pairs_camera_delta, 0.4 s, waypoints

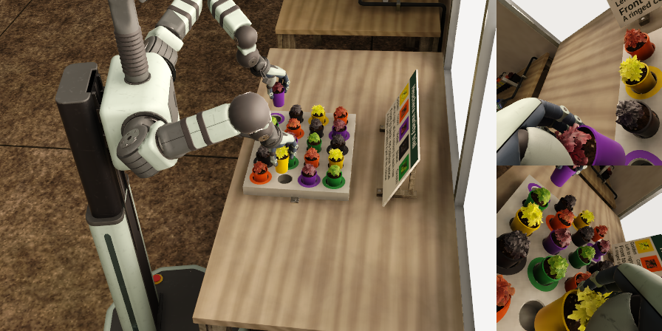R 93 -22 1931, 8 76 64, 61 -55 58, 39, tips 12 14 104, 17 65 105, 3 65 105, -11 60 102. L 97 -237 2179, 8 75 65, -78 46 -43, 38, tips 12 -13 105, 18 -64 105, 3 -64 105, -11 -58 102. Base. Camera 1370, -8 -76 -65

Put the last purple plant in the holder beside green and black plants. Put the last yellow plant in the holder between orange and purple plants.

R: position x=+7 y=-10 z=+16 rotation rx=+0.5 ry=+1.8 rz=+1.2 grip=-15 thumb thumb_x=+0 thumb_y=+6 thumb_z=-1 index index_x=+0 index_y=-4 index_z=+0 middle middle_x=+1 middle_y=-1 middle_z=-1 ring ring_x=+0 ring_y=+0 ring_z=+0 | L: position x=-15 y=+12 z=-6 rotation rx=-0.5 ry=-3.6 rz=-3.0 grip=-14 thumb thumb_x=+0 thumb_y=-9 thumb_z=-1 index index_x=+0 index_y=+6 index_z=-1 middle middle_x=+0 middle_y=+3 middle_z=-1 ring ring_x=+0 ring_y=+0 ring_z=+0 | base forward=+0 left=+0 turn_left=+0.0
